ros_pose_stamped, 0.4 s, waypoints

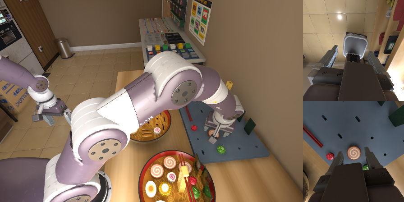R 370 -612 58, 33 -11 -94, -32 -95 0, 67. L 341 78 78, 0 0 -100, 0 -100 0, 94. Base. Camera -52 -392 594, 74 10 -67, 10 -99 -3
right_pose: {position: {x: 0.3699, y: -0.6118, z: 0.0585}, orientation: {x: 0.971, y: -0.160, z: 0.173, w: 0.030}}
right_gripper: {position: 0.0673}
left_pose: {position: {x: 0.3413, y: 0.0775, z: 0.0780}, orientation: {x: -1.000, y: 0.000, z: 0.001, w: 0.000}}
left_gripper: {position: 0.0940}
base: {forward: 0.0000, left: 0.0000, turn_left: 0.000}

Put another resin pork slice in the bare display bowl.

right_pose: {position: {x: 0.3682, y: -0.6108, z: 0.0392}, orientation: {x: 0.971, y: -0.160, z: 0.173, w: 0.031}}
left_pose: {position: {x: 0.3414, y: 0.0776, z: 0.0780}, orientation: {x: -1.000, y: 0.000, z: 0.000, w: 0.000}}
base: {forward: 0.0001, left: 0.0000, turn_left: 0.000}
